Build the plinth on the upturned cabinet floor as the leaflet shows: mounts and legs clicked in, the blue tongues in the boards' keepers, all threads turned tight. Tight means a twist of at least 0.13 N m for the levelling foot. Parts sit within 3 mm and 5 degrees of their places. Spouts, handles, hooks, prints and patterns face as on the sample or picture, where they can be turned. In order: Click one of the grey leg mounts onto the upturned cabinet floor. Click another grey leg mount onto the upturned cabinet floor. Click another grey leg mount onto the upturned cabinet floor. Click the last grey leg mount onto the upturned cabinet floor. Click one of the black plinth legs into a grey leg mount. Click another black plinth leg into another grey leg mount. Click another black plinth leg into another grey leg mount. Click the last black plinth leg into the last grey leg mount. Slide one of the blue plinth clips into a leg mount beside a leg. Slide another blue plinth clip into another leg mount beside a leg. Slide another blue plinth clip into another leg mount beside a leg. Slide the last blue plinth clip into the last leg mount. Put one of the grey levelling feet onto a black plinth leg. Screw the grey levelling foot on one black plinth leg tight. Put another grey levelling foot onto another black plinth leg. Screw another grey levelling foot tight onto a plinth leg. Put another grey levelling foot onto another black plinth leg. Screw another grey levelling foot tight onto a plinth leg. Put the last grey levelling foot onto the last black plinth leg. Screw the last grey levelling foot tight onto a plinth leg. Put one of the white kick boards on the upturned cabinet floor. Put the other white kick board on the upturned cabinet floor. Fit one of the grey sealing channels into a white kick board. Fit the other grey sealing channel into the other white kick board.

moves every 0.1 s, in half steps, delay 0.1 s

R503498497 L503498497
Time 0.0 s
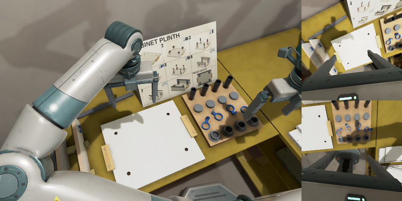C557 R595637323500600500599500514128e673583355 L485637337500600500599500514128e442583264

B499504502
B496513509
B492526517
B488539524
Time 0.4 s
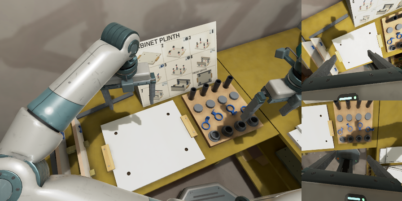C557 R592637322500600499599501516128e669583355 L481636333500600499599501516128e440583261

R490498493 B485549530
B483555534
B482558537
B482558537
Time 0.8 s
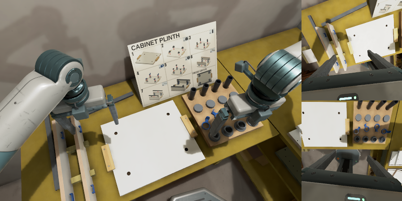C557 R561637310500600500597500525128e639583351 L450637311500600500597500526128e419583238

L506496500 B483554535
B486547530
B489538525
B492528518
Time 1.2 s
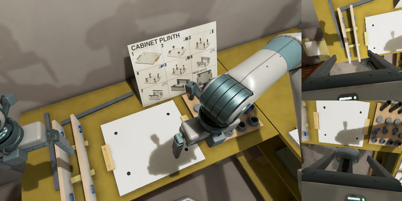C557 R532637295501600500594499535128e605583344 L421637284501600500594499535128e397583208

B495515510
hold
hold
hold
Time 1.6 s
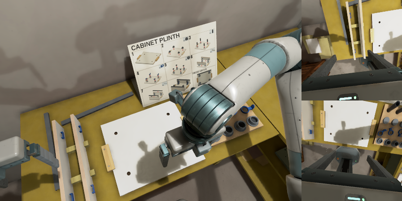C557 R526637292500600500593500537128e594583340 L416636278500600500593500537128e391583198

hold
hold
hold
hold
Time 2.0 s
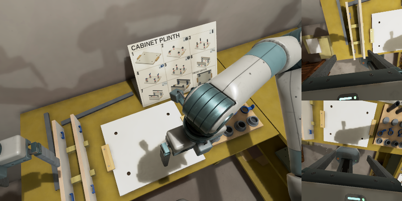C557 R525637291500600500593500538128e593583340 L415637278500600500593500538128e391583197

hold
hold
hold
hold
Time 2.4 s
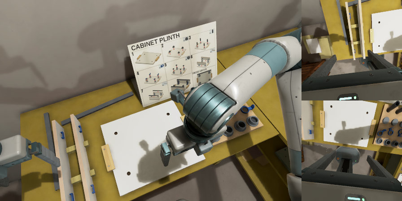C557 R526637291500600500593500537128e593583340 L415637278500600500593500537128e391583198

E498500
E482500
E453500
E419500
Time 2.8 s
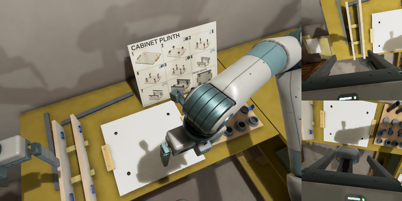C557 R526637291500600500593500537128e593583340 L415637278500600500593500538128e391583197

E392500
E379500
E384500
E406500
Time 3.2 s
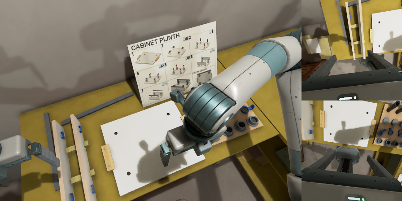C557 R526637291500600500593500537128e593583340 L415637278500600500593500537128e391583198

E440500
hold
hold
hold
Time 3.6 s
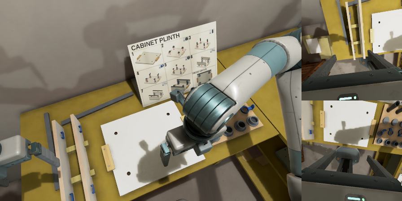C557 R526637291500600500593500537128e593583340 L415637278500600500593500537128e391583198

hold
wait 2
R511504504500502500460 L500506502500500500460
R521514515500504500460 L494518507500500500460
R541528531500508500460 L483540515500500500460
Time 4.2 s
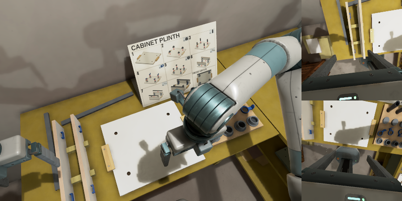C557 R526637291500600500593500537113e593583340 L415637278500600500593500537117e391583198

R556542544500510502470 L473560523502500502460
R574556558500514502500 L463582531500500502468
R584566567500516500500e613566515 L458596536e480550527
R592570570502518500500e623568507 L458598534e482552529
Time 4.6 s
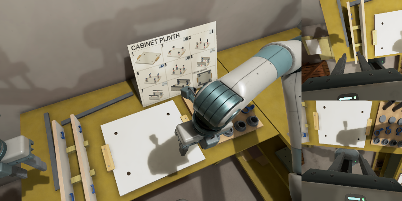C557 R535644299499600500595501531058e609593344 L410648282500600500593500538045e388589201

R593572573502518498500e627568500 L461588531502500500500
R594572571500518498500 L471566523
R594572571500518498500 L481544514
R594576571500518500500 L490524508
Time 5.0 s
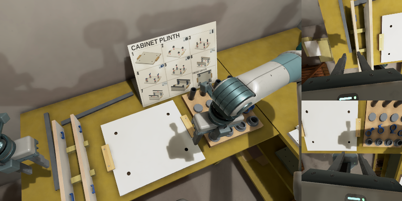C557 R548655310500600500597500523058e625601344 L404661287500600500593500538045e387594203

R590580570502518500500 L497510504
R584588567502518500500
R578594559502518500500e596566461
R562598548500516498500
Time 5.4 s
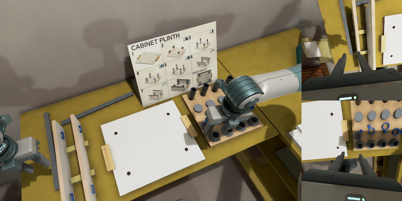C557 R562668322499600500599501512058e644615339 L403664288500600500593500538045e386596204

R546596534500514498500
R527580520
R512558509502504500500
R504532501
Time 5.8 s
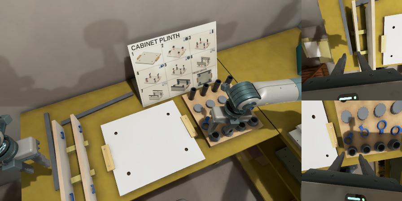C557 R571685329500600499600500504058e655625335 L403664288500600500593500538045e386596204

hold
hold
hold
hold
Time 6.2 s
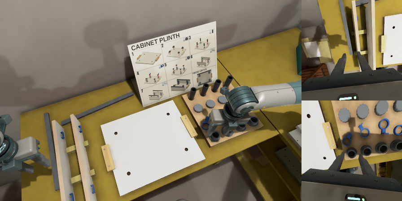C557 R571688329500600500600500504058e656626334 L403664288500600500593500538045e386596204

hold
hold
R502498498 L502496498
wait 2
R502504498
R500514498
R500528498
R500536498
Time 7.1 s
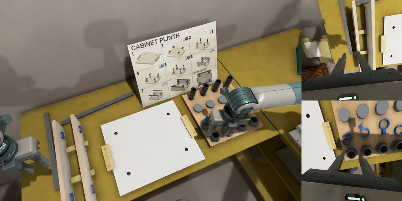C557 R571689329500600500600500504058e656627334 L403664288500600500593500538045e386596204

R502534498
R502526498
R500516498
R500508498
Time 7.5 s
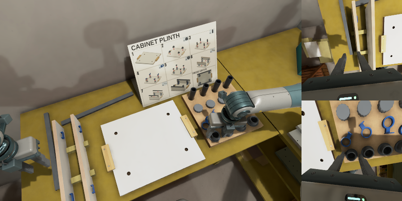C557 R571695329500600500600500504058e656630334 L403664288500600500593500538045e386596204

hold
R502500498500500500460
R502498498500500500460
R502498498500500500460
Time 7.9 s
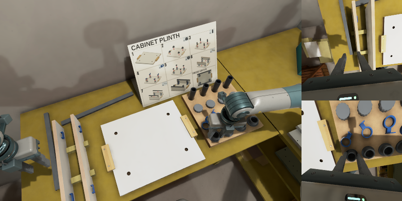C557 R571696329500600500600500504038e656631334 L403664288500600500593500538045e386596204

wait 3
R500486498
R496472499
R477458501
R453452502
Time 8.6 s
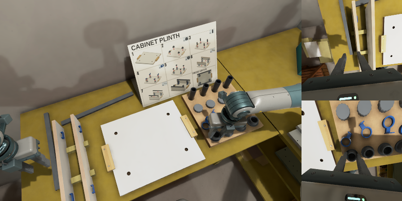C557 R571694329500600500600500504038e656630334 L403664288500600500593500538045e386596204

R417458505e411472547
R388466509
R367476511
R357482511
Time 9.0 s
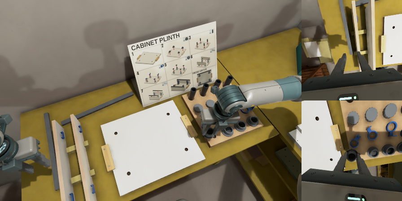C557 R560687330500600500600500504038e644626341 L403664288500600500593500538045e386596204

R353488510 L503498496
R353490510
R353492510e354490523
R355494511
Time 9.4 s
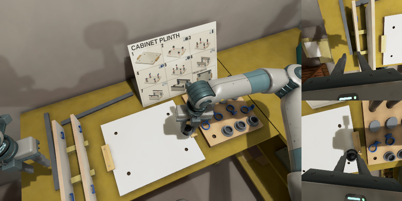C557 R533685332501600499600499504038e612624349 L403664288500600500593500538045e386596204

R355494511
R354494513
R352494512
R354494513
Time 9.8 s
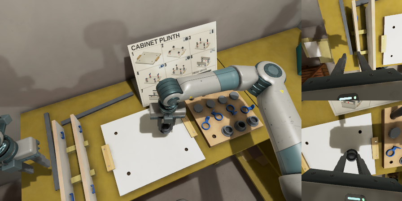C557 R512684334501600499600499504038e595623350 L403664288500600500593500538045e386596204

R354494513
R356498513
R363504512
R375512511
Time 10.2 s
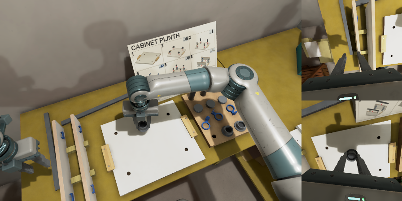C557 R484684336501600499600499504038e566622345 L403664288500600500593500538045e386596204

R406520509
R442522506
R473516504
R491508502
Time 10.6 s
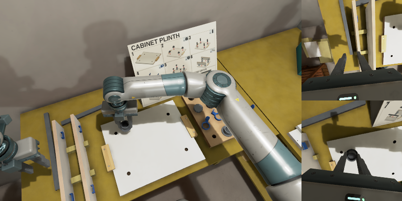C557 R470686337501600499600499504038e555623340 L402664288500600500593500538045e386596204

hold
hold
hold
R491500496
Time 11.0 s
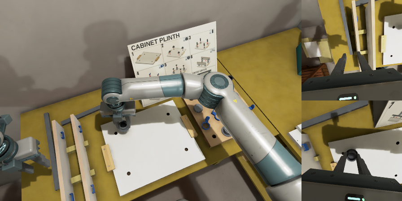C557 R468688338500600500600500504038e554624340 L403664288500600500593500538045e386596204

R479502492
R461506484
R448512477
R451522480
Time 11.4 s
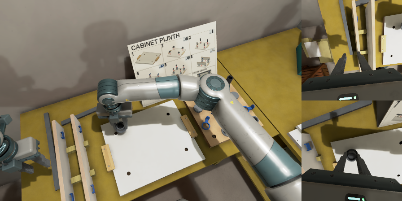C557 R464688336500600500600500504038e550624338 L403664288500600500593500538045e386596204

R464530484
R481532492
R493530496
R500530498
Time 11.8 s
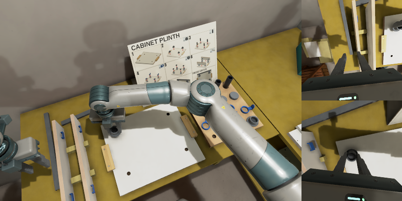C557 R458693334500600500600500504038e544627335 L403664288500600500593500538045e386596204

R502532498
R502536498
R502540498
R502542500
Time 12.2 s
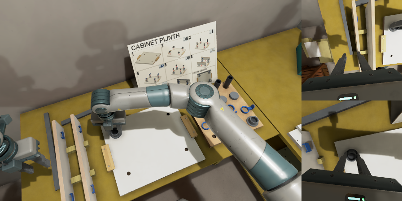C557 R458698334500600500600500504038e543630335 L403664288500600500593500538045e386596204

R502550500
R502552500
hold
hold
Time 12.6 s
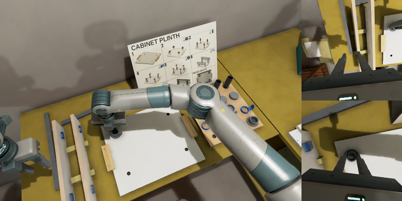C557 R458698334500600501600500505038e543631334 L403664287500600500593500538045e386596204

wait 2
R502524500
R502504500498502500520
R502498500
hold
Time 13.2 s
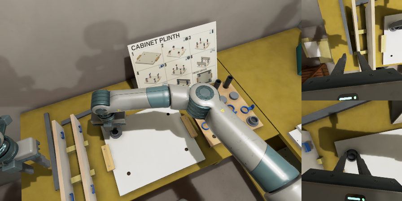C557 R457698334499600500600501504051e542630334 L403664288500600500593500538045e386596205

hold
R510494500
R506484499
R503470496
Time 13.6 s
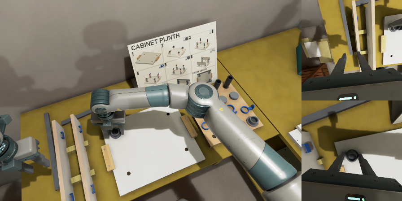C557 R458698334500600500600500504058e543630334 L403664288500600500593500538045e386596204

R511454498
R527444497
R564446499
R598454500
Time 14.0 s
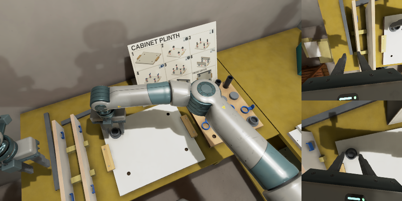C557 R459692334500600500600500504058e545627335 L403664288500600500593500538045e386596204

R627466500
R641476501
R649484498
R651490499
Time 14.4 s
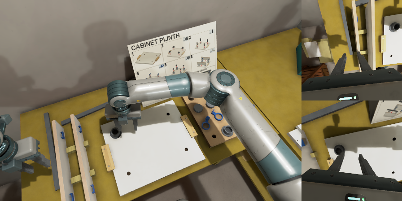C557 R476686334499600500600501504058e562623343 L403664288500600500593500538045e386596204

R651492499
R651492499
R653492499
R653492499e643494507
